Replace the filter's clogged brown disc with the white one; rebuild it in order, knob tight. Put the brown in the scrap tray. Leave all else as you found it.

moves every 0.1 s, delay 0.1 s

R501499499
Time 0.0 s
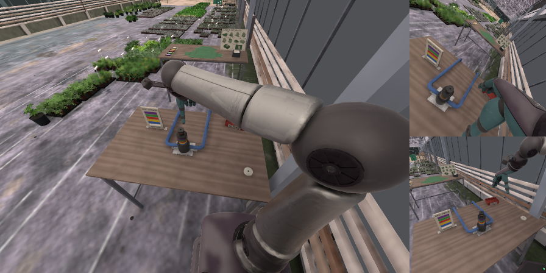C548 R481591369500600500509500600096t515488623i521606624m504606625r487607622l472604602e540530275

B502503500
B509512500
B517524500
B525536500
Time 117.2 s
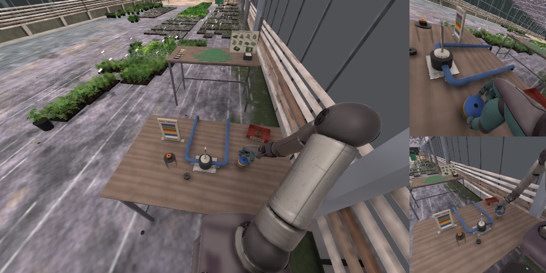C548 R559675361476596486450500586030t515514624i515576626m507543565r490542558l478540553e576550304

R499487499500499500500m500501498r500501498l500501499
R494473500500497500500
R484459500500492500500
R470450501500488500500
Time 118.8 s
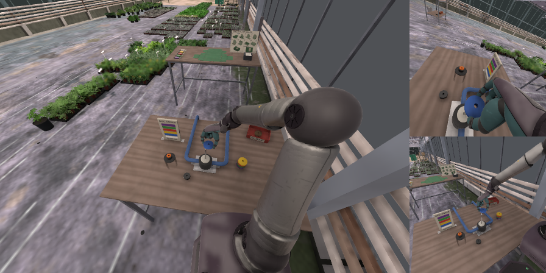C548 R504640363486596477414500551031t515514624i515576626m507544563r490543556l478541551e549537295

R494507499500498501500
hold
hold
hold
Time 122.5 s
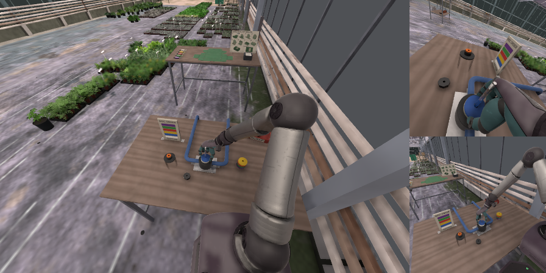C548 R502672363486596476413500549031t515514624i515576625m507544563r490543556l478541551e555552317

R501499499500499500500t501510499i501491499
Rt500499500i500499500
Rt500498500i500502500
R501499499500501500500t500496500i500504500
Rt500491500i500510500m500499503r500499502l500500501
R501496499i500510500m500500506r500497503l500499504
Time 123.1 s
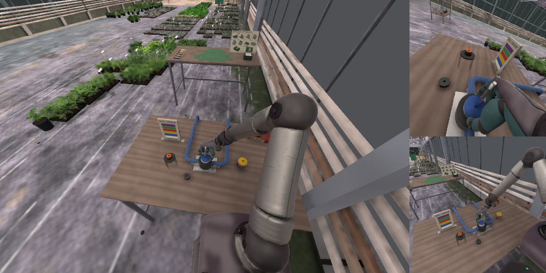C548 R502672363487596476413500548034t516512625i515579626m507544563r490543556l478541551e554552317

R500489499t500496500i500506500m500498507r500498506l500499503
R500480498m500500506r500499504l501498505
R500467498m500500505r500500503l501500503
R500455498r500500502
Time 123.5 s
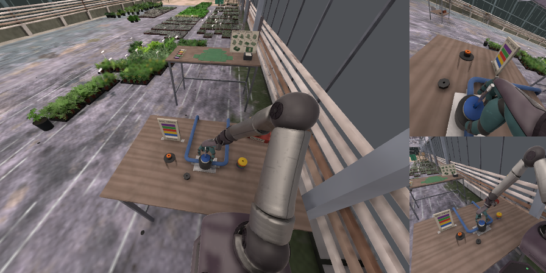C548 R502669363486596476413500549045t516505625i515588626m507543570r490540561l478540555e554550315

R500445499m500500503r500500502l500500502e490474466
R501441499r500500502e491475464
R503442499500501500500r500500502e493477464
R506447499500502500500i500501500r500500502l501499501
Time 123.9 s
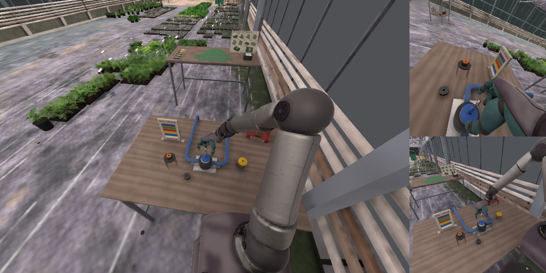C548 R502654363486596476413500549045t516506625i515588626m507543574r490540564l478540558e550542305

R514460498500505500500t500505500i500496500m500500499
R526474498500507500500t500502500i500498500m499500500r500500501
R541494497500510500500t500505500i500495500m500500499
R554509496500512500500t499500500i499500500m500501500
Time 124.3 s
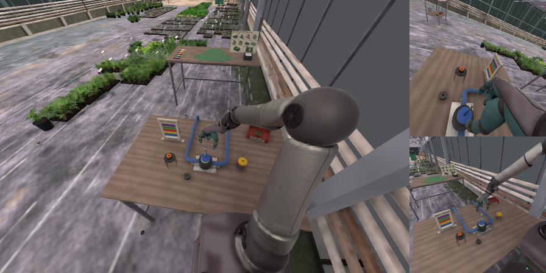C548 R506640363486596477415500553041t516508625i515586626m506543574r490540565l479539559e549537295

R562523495499514500500t499499500
R564531495500515500500i500502500m500500501
R564537495500516500500e526509509
R563540495500516500500e530512512
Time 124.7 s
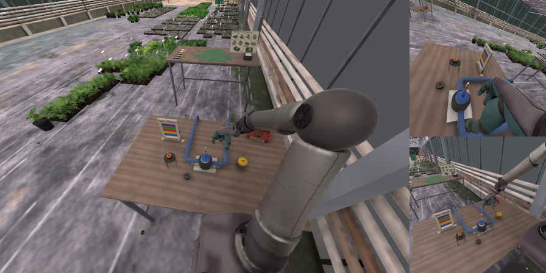C548 R523645363482596479424500565041t515508625i515585626m506544574r490540566l479539559e553536293

R561542495500516500500
R560543495500516500500
R557543496500515499500
R552542496500514499500
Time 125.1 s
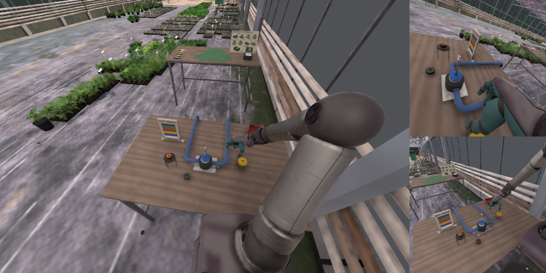C548 R543658362478596482437500577042t515508625i515586626m506543575r490540566l479539559e563541298

R541536496500512499500
R529527497500509500500
R517516498
hold
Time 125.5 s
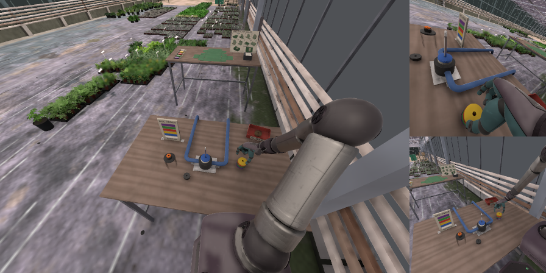C548 R557670361476596485448500585042t515508625i515586626m506543575r490540566l479539559e572547302

hold
hold
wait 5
R499500499
hold
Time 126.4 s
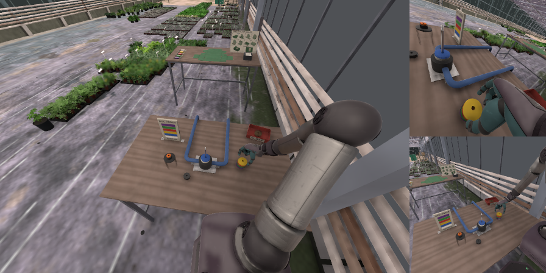C548 R559672361476596486450500586042t515508625i515586626m506543575r490540566l479539559e573548303

hold
R499505499e506504501
R500511499
R500516499
R500517499
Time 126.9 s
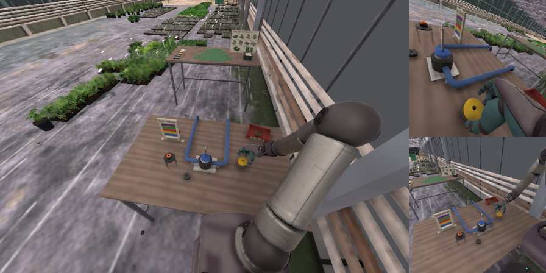C548 R559674361476596486450500586042t515508625i515586626m506543575r490540566l479539559e575549303

R500512499
hold
R500502499
Rt501505500i500495500
